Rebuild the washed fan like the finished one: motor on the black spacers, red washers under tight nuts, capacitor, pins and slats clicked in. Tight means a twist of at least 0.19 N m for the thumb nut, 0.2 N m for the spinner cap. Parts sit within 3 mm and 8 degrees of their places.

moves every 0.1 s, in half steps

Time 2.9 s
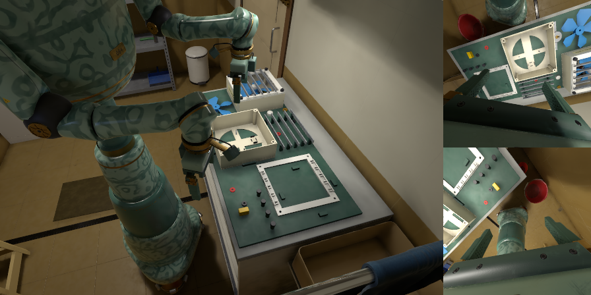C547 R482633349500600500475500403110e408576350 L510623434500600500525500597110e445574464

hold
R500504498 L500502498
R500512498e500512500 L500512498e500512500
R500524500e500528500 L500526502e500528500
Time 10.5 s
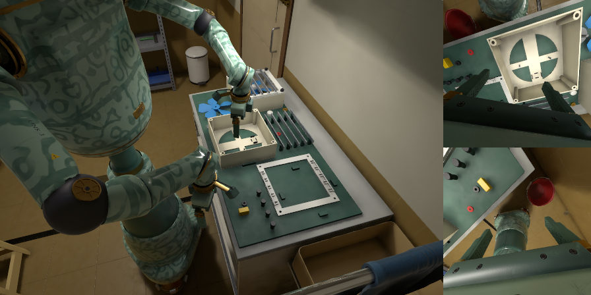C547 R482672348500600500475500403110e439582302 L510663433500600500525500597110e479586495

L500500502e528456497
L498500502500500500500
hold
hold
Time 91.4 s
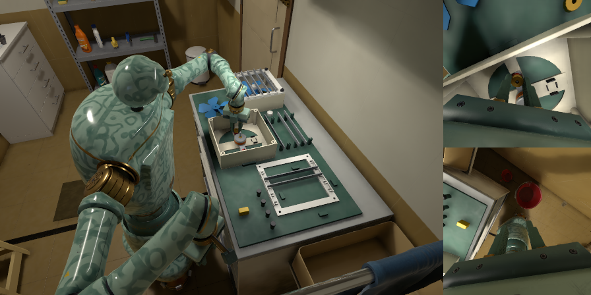C547 R482667313501600501446501416038e426629271 L508699464501600500589499454024e479643531

L500500498500618500500
L500500498500616500500
L500500500500616500500
L500500500500616500500
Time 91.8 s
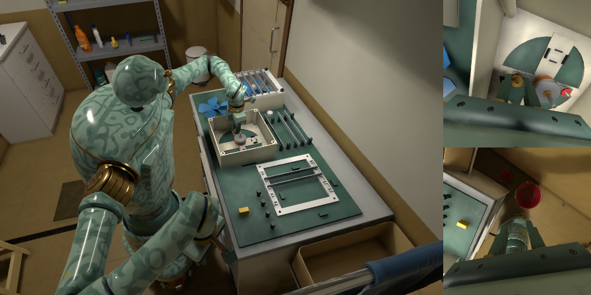C547 R482667313501600501446501416038e426629271 L508699464501600500524499403024e478646531

L500500500500618500500
L500500498500618500500
L500500498500616500500
L498500498500616500500
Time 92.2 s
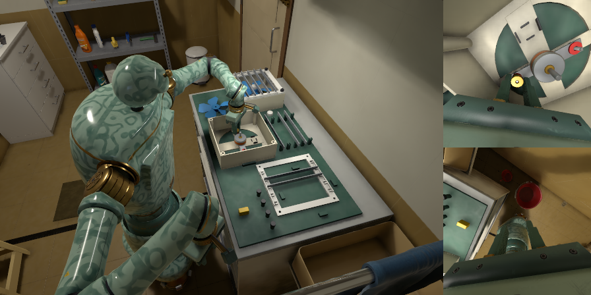C547 R482667313501600501446501416038e426629271 L508699464501600499444500417024e478649530

L498500498500616500500e502508498
L498500498500608500500
L498498498500594500500
L498498498500560500500
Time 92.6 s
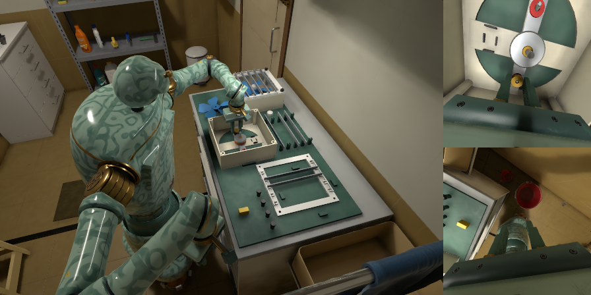C547 R482667313501600501446501416038e426630271 L508699464501600499402500480024e478651530

L500498498500524500500
hold
hold
L500498498500500500510
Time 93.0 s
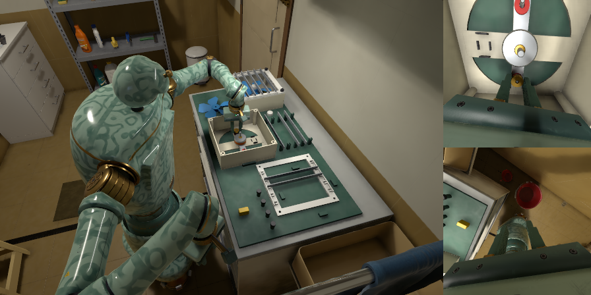C547 R482667313501600500446501416038e426630271 L508699464500600499400500491024e478652530

L500498498500500500507
hold
L498500502
L498500502500486500500
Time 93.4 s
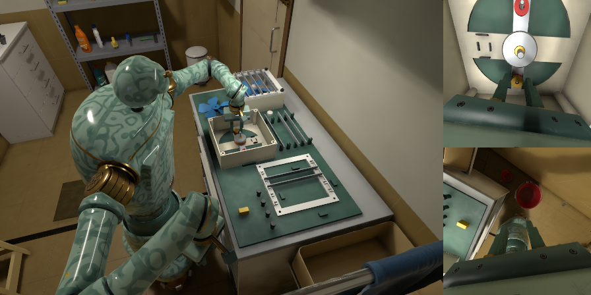C547 R482667313501600501446501416038e426630271 L508699464500600499400500491031e478651530

L498500500500452500500
L500500500500420500500
L500498500500396500500
L498498500500384500500
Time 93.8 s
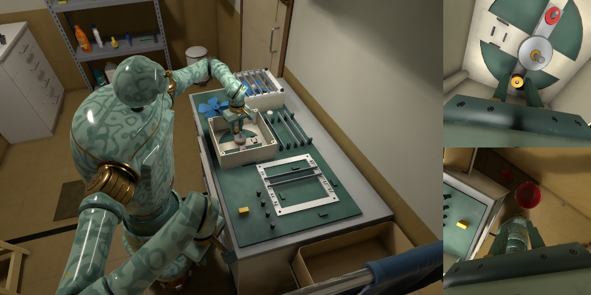C547 R482667313501600501446501416038e426630271 L508699464500600499418500443031e478650530

L498498500500382500500
L500500500500382500500
L500500500500380500500
L500498500502380500500
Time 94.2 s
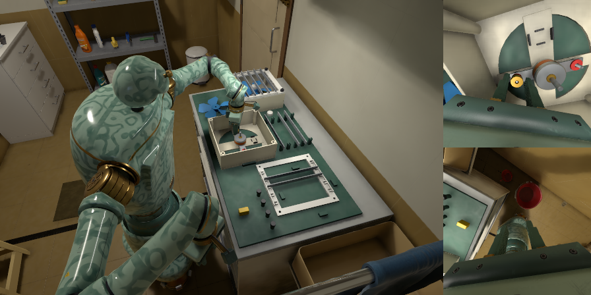C547 R482667313501600501446501416038e426630271 L508699464500600499489499401031e478647530

L498498500502380500500
L498498500500380500500
L498500502500380500500
L500500500500382500500
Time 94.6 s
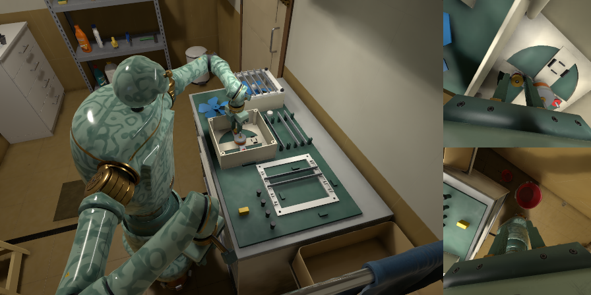C547 R482667313501600501446501416038e426630271 L508699464500600500569500428031e479645531

L500500500500380500500
L500498500500380500500
L498498500500380500500e500480500
L498498500502382500500
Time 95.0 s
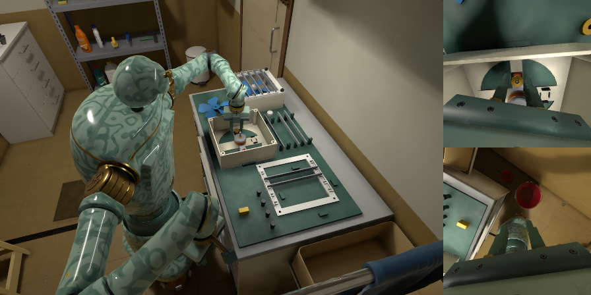C547 R482667313501600501446501416038e426630271 L508699464500600500600500506031e479642531

L498498500500380500500
L498500500500382500500
L500500500500380500500
L500498500500380500500
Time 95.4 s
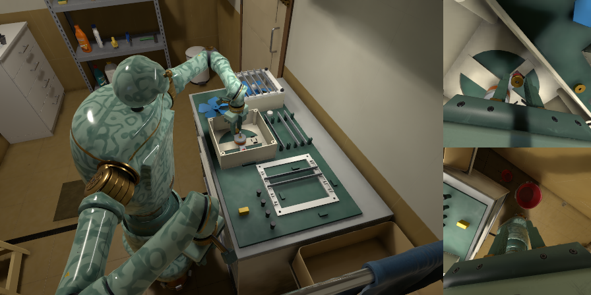C547 R482667313501600501446501416038e426630271 L508699464500600500560500580031e479639530

L498498500500380500500
L498498500500382500500
L500500500500382500500
L500500500500384500500
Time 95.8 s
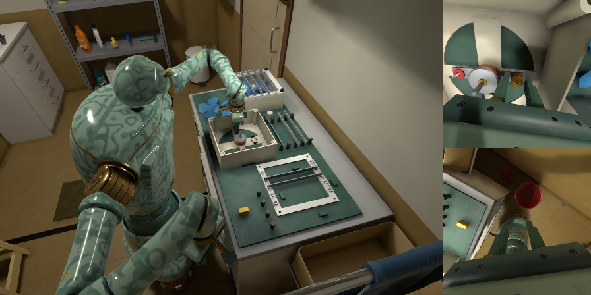C547 R482667313501600501446501416038e426630271 L508699464500600500478500598031e479637530

L500498500500396500500
L500498500500420500487
L500500500500456498500
hold
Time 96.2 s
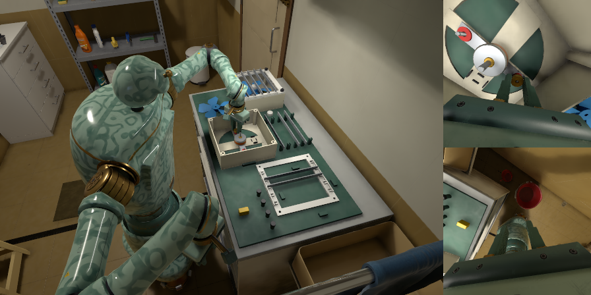C547 R482667313501600501446501416038e426630271 L508699464500600499428501570024e479636530

L498500500
L498500500500514500500
L498500500500546500500
L498500500500578500500
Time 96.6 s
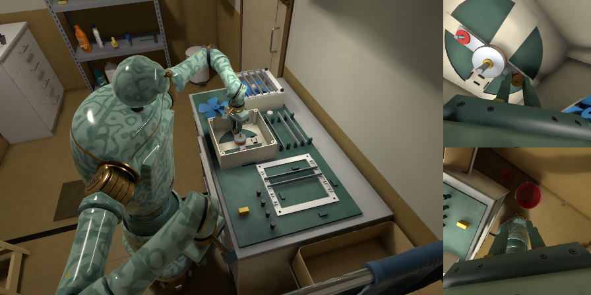C547 R482667313501600501446501416038e426630271 L508699464501600499438501579024e479636530

L498500500500600500500
L498500500500612500500e502504498
L498500500500616500500
L498500500500616500500
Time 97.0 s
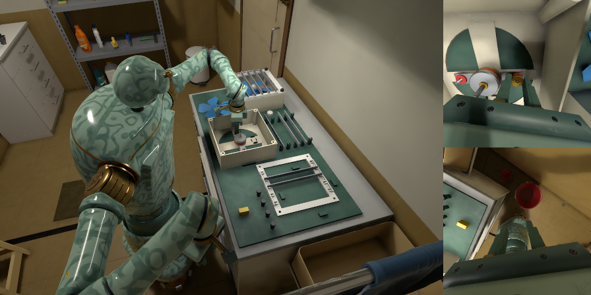C547 R482667313501600501446501416038e426630271 L508699464501600499511501599024e479638530

L498500500500616500500
L498500500500616500500
L498500500500616500500
L498500500500616500500
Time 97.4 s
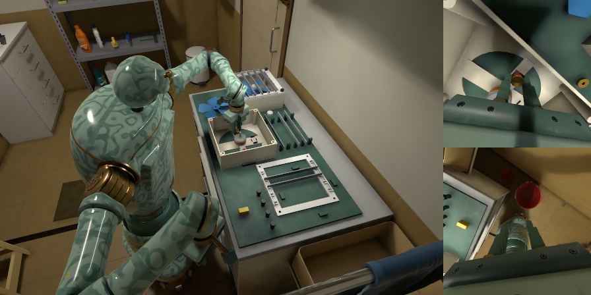C547 R482667313501600501446501416038e426630271 L508699464500600499581500558024e479640531

L498500500500616500500
L500500500502616500500
L500500500502616500500
L500500500500616500500
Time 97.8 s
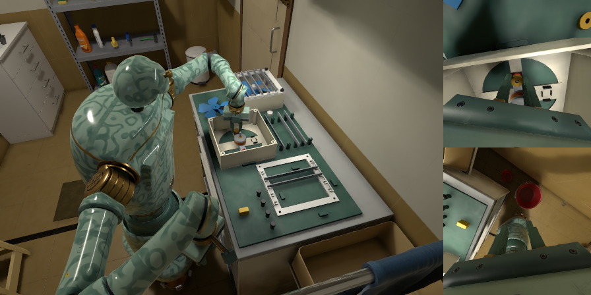C547 R482667313501600501446501416038e426630271 L508699464501600500598500478024e479643530

L500500500500616500500
L500500500500616500500e498506502
L500500500500616500500
L500500500500616500500
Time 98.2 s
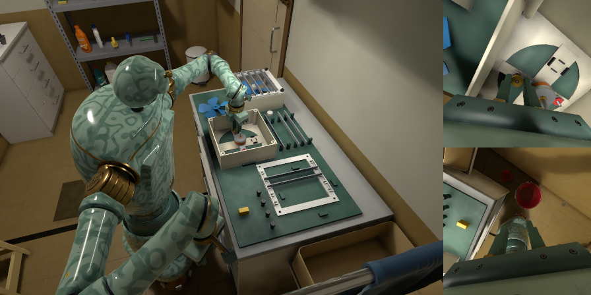C547 R482667313501600501446501416038e426630271 L508699464501600500548500412024e479645531

L500500500500616500500
L500500500500616500500
L500500500500616500500
L500500500500616500500
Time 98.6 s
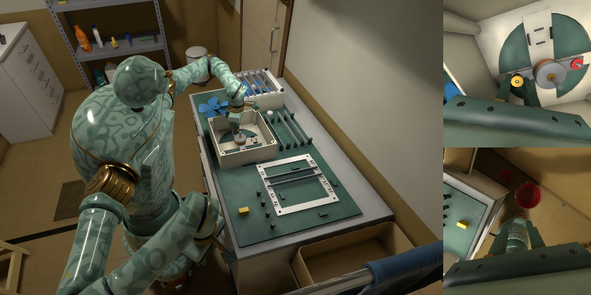C547 R482667313501600501446501416038e426630271 L508699464501600500467500406024e478648530

L500500498500616500500
L500500498500612500500
L500500498500602500500
L500500498500580500500
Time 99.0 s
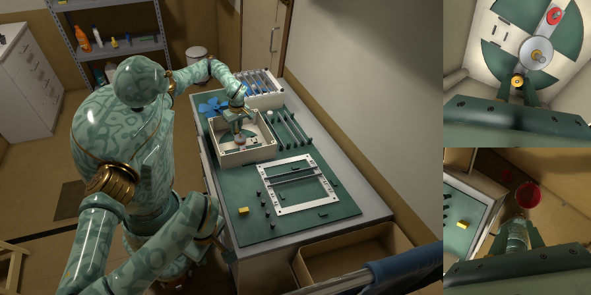C547 R482667313501600501446501416038e426630271 L508699464501600500409500458024e478651530

L500500498500542500500
hold
hold
L500500498498498500510
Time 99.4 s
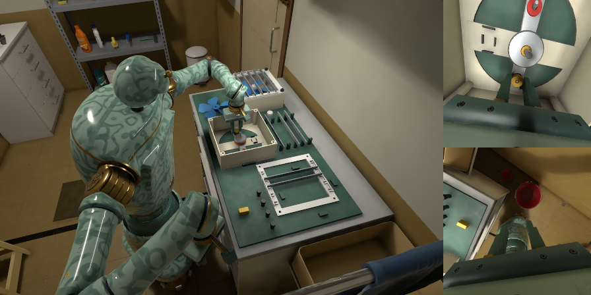C547 R482667313501600500446501416038e426630271 L508699464501600500403501476024e478652530

L500500498498498500508
hold
hold
L498500500500498500500
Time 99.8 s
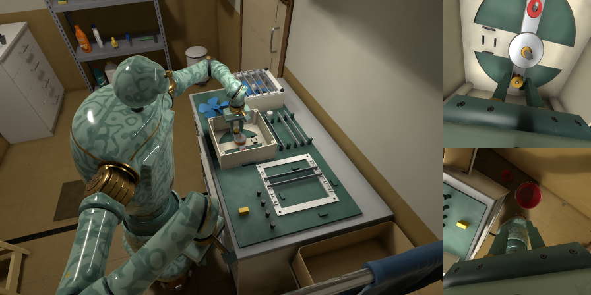C547 R482667313501600501446501416038e426630271 L508699464500600499403500476032e478652530

L498500500500472500500
L498498500500438500500
L500498502500408500500
L500498502500392500500e500480502
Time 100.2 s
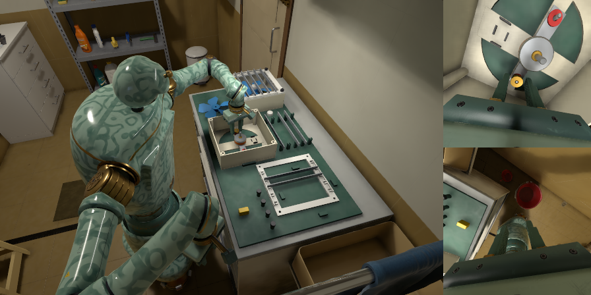C547 R482667313501600501446501416038e426630271 L508699464500600499420500440032e478650530

L500500500500386500500
L498498500500384500500
L498498500500386500500
L498500500500386500500
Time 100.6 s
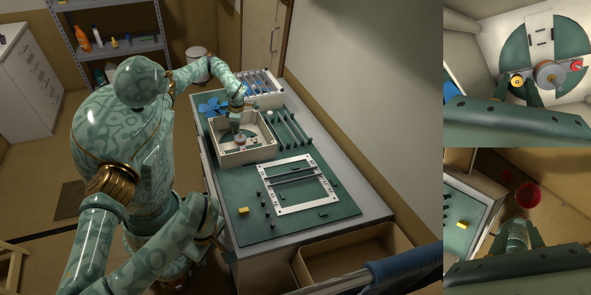C547 R482667313501600501446501416038e426630271 L508699464501600499490499400032e478647531

L500500500502384500500
L500498500502384500500
L500498500500384500500
L498500500500384500500
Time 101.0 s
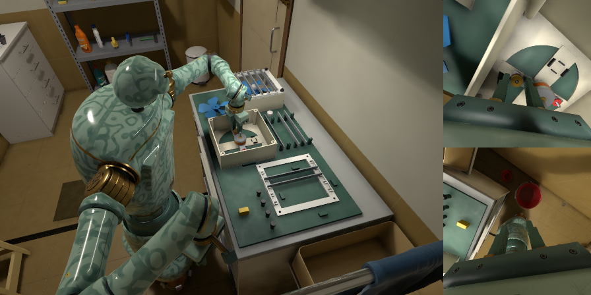C547 R482667313501600501446501416038e426630271 L508699464501600500567500426032e479645530

L498500500500384500500
L498500500500386500500
L500498500500384500500
L500498500500384500500
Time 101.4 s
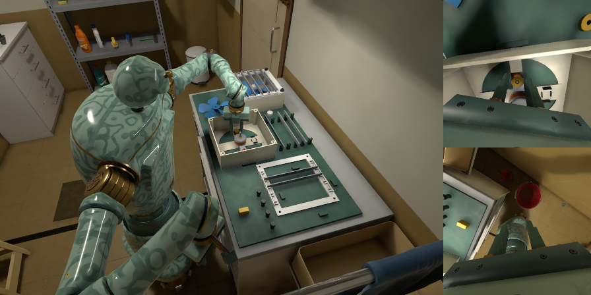C547 R482667313501600501446501416038e426630271 L508699464500600500600500501032e479643530

L500498500500384500500
L498500500500384500500e500482500
L498500500500384500500
L498498500500384500500
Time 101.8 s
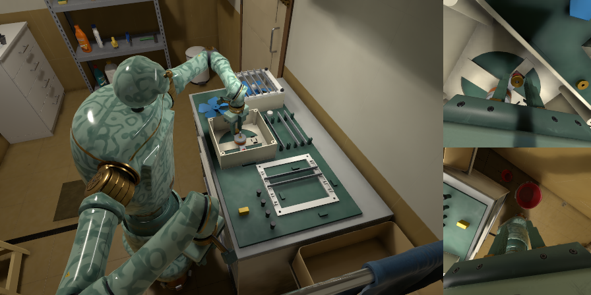C547 R482667313501600501446501416038e426630271 L508699464500600500566500575032e479639530

L500498500500386500500
L500498500500386500500
L500500500500384500500
L498500500500384500500
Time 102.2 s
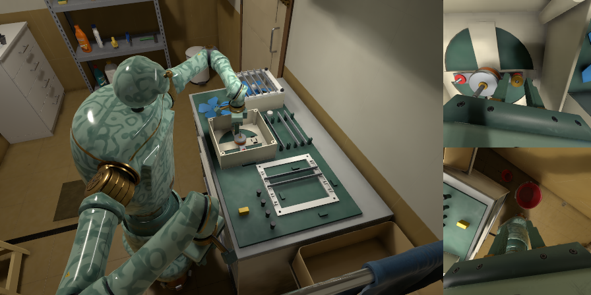C547 R482667313501600501446501416038e426630271 L508699464500600500488500599032e479637530

L500498500500394500500
L500498500500408500487
L498500500500440500500
L498500500500474500500
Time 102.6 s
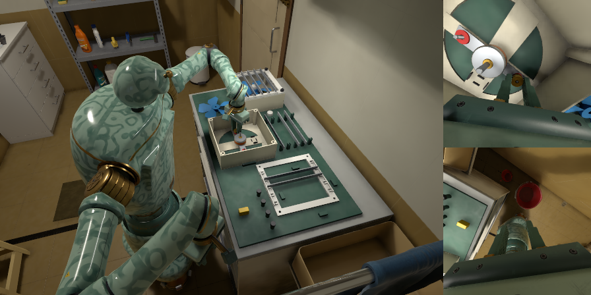C547 R482667313501600501446501416038e426630271 L508699464500600499431500572023e479636530

hold
L498500500500502500495
L498500500500530500500
L498500500500564500500
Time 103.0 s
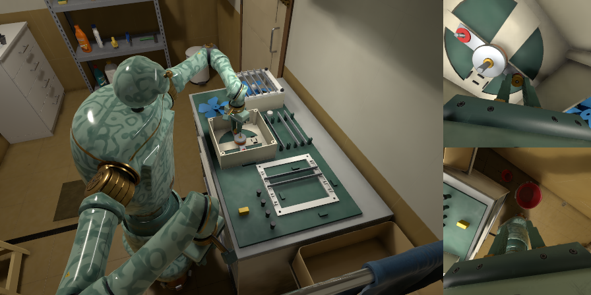C547 R482667313501600501446501416038e426630271 L508699464500600499435500576023e479636530

L498500500500592500500
L498500500500606500500
L498500500500614500500
L498500500500616500500e500504500
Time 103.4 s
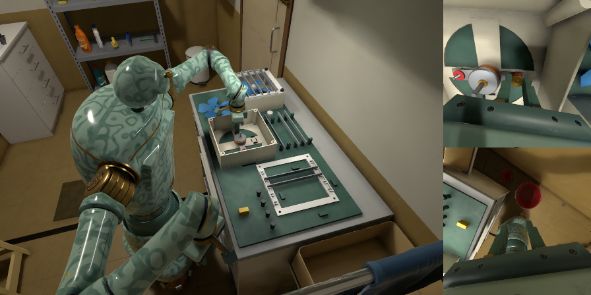C547 R482667313501600501446501416038e426630271 L508699464500600500502500600023e479638530

L498500500500616500500
L498500500500616500500
L498500500500616500500
L498500500500616500500
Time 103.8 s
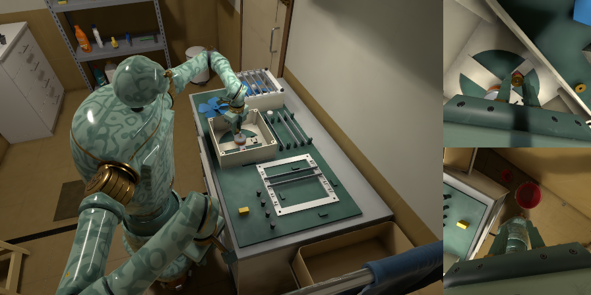C547 R482667313501600501446501416038e426630271 L508699464500600500576500565023e479640530

L498500500500616500500
L500500500500616500500
L500500500500618500500
L500500500500616500500
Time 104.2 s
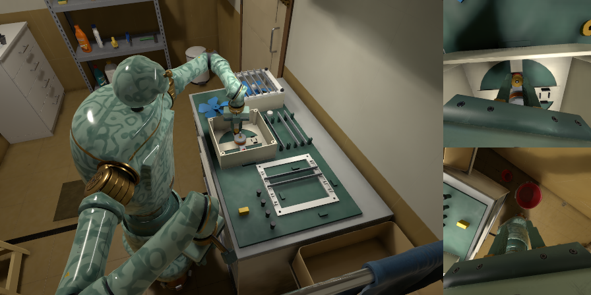C547 R482667313501600501446501416038e426630271 L508699464501600500599499486023e479643530

L500500500500616500500
L500500500500616500500
L500500500500616500500
L500500500500616500500e500506500
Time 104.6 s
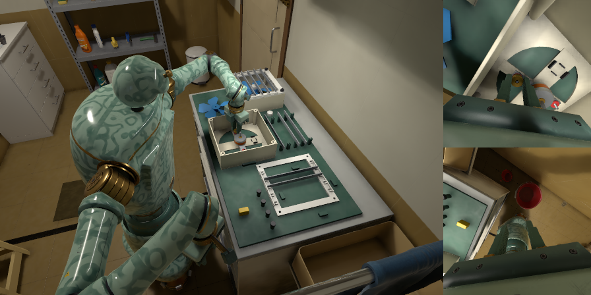C547 R482667313501600501446501416038e426630271 L508699464501600500555499417023e478646531

L500500500500616500500
L500500500500616500500
L500500500500616500500
L500500498500616500500
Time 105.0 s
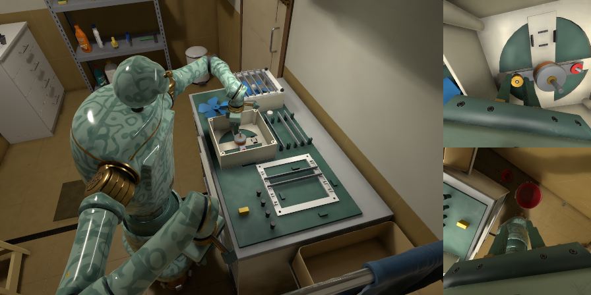C547 R482667313501600501446501416038e426630271 L508699464501600499475500403023e478648531

L500500498500616500500
L500500498500616500500
L500500498500608500500
L500500498500594500500
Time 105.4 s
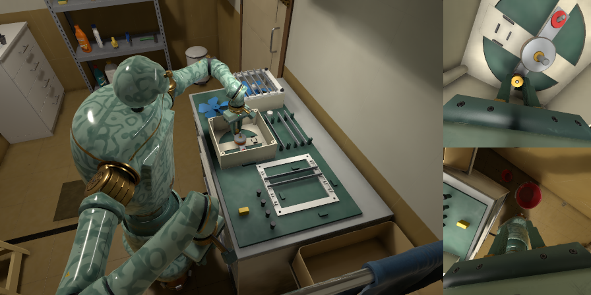C547 R482667313501600501446501416038e426630271 L508699464501600500412500452023e478650530

L500500498500560500500
L500500498500524500500
hold
hold
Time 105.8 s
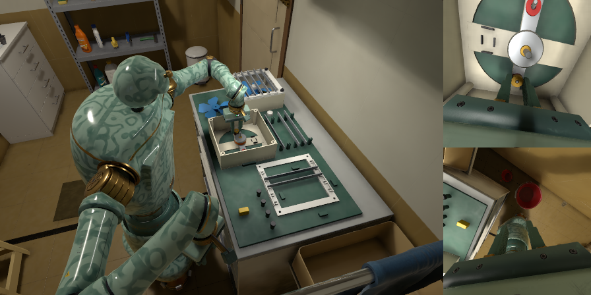C547 R482667313501600501446501416038e426630271 L508699464501600500403500478023e478651530

L500500498500500500510
L500500498498500500509
hold
hold
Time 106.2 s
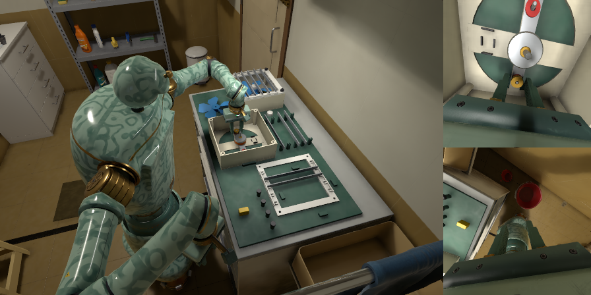C547 R482667313501600501446501416038e426630271 L508699464500600499402500478032e478652530

L498498500500486500500
L498498500502454500500
L500500500500424500500
L500500500500402500500
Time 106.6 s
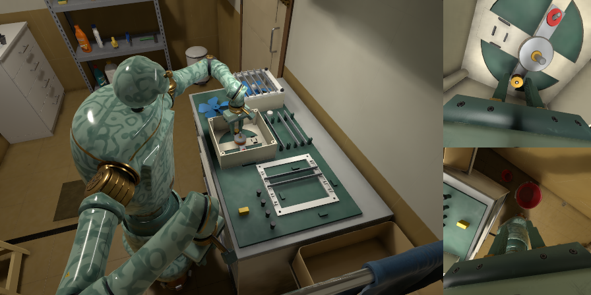C547 R482667313501600501446501416038e426630271 L508699464501600499418500443032e478651530

L498500500500390500500
L498498500500386500500
L498498500500386500500e500480502
L500498500500386500500
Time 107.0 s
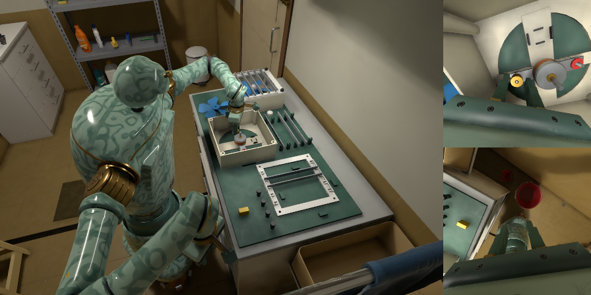C547 R482667313501600501446501416038e426630271 L508699464501600499487499401032e478648531

L500498500500386500500
L500500500500386500500
L498500502500386500500
L498498502500386500500
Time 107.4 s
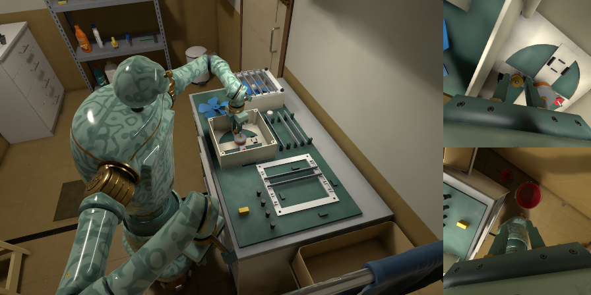C547 R482667313501600501446501416038e426630271 L508699464501600500564499423032e478645531

L498498500500386500500
L500500498500386500500
L500500500500386500500
L500498500500386500500
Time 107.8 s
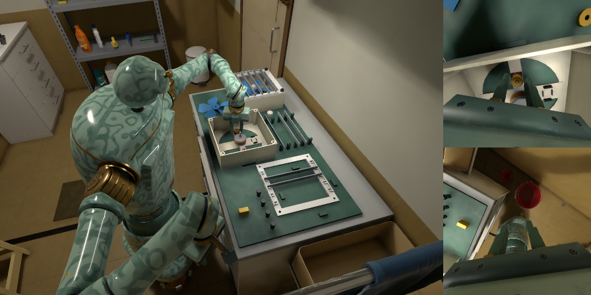C547 R482667313501600501446501416038e426630271 L508699464501600500600499495032e479643531

L498498500500386500500
L498500500500386500500
L498500500500386500500
L500498500500388500500e503482495
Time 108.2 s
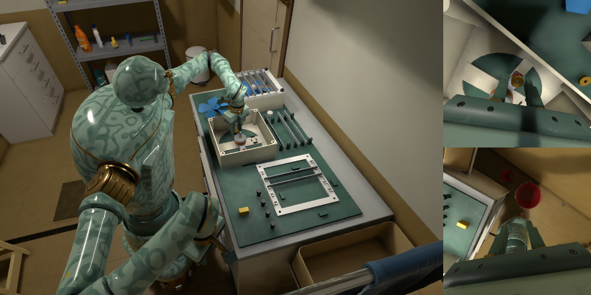C547 R482667313501600501446501416038e426630271 L508699464501600500571500570032e479641530

L500498500500386500500
L500498500500386500500
L498500500500386500500
L500500500500386500500
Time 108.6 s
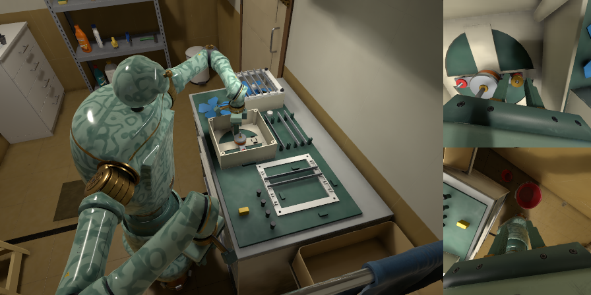C547 R482667313501600501446501416038e426630271 L508699464500600500496500600032e479638530

L500498500500390500500
L500498500500402500500
L498498500500424500484
L498500500500458498500
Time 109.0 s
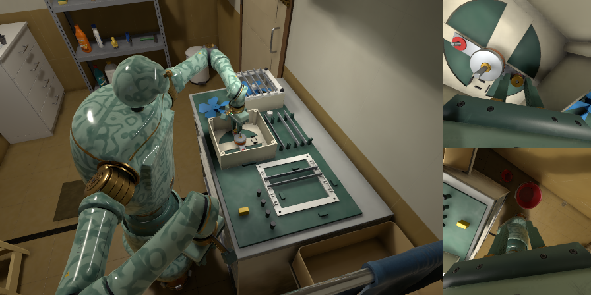C547 R482667313501600501446501416038e426630271 L508699464500600500438500578024e479636530

hold
hold
L500500500500514500500
L500500500500548500500
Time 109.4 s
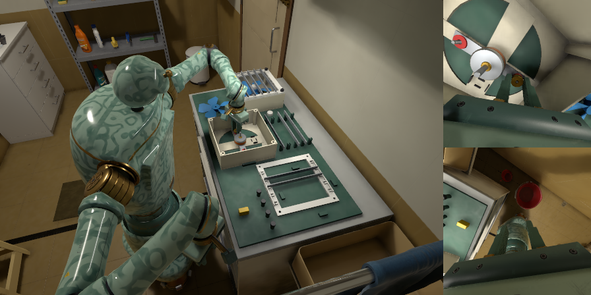C547 R482667313501600501446501416038e426630271 L508699464500600500442500582024e479636530

L500500500498580500500
L500500500500602500500
L500500500500614500500
L500500500500620500500
